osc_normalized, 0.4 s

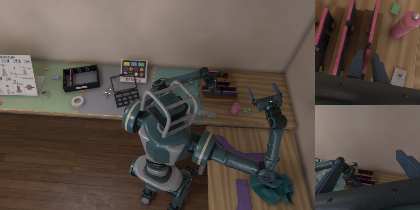R 385 -356 1344, 82 57 -7, 56 -79 24, 110. L 590 -121 954, 23 -52 -83, -92 -40 0, 19. Base. Camera -608 -288 2424, 50 27 -82, 46 -89 -1

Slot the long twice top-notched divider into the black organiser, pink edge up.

[0.000, 0.000, 0.000, 0.000, 0.000, 0.000, -1.00, 0.003, 0.003, -0.073, 0.000, 0.000, 0.000, 0.66, 0.000, 0.000, 0.000]
